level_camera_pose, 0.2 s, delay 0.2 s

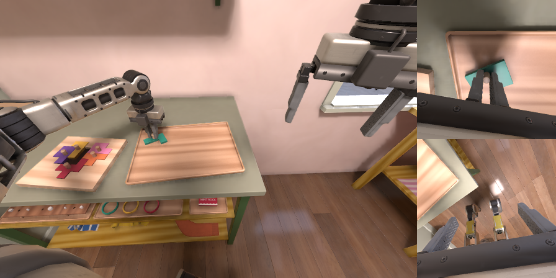R 204 158 219, 0 100 0, 95 0 -32, 110. L -216 401 461, 0 100 0, 99 0 -10, 13. Base. Camera 1252, 0 68 74, 100 0 0
R551540305500600500595500468110 L446600365500600500599500490013 B500500500

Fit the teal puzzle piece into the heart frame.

L445595365500600500599500486010
